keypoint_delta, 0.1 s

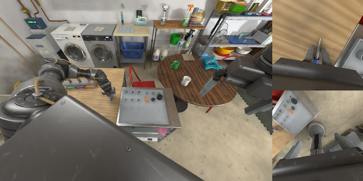R 266 234 138, 0 100 0, 87 0 -50, 110. L -240 728 487, -2 99 17, 99 0 13, 26. Base. Head 30 53. Camera 1592, 0 80 60, 100 0 0

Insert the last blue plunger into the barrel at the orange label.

R500500500 L496500537509500424509500424 B500500500
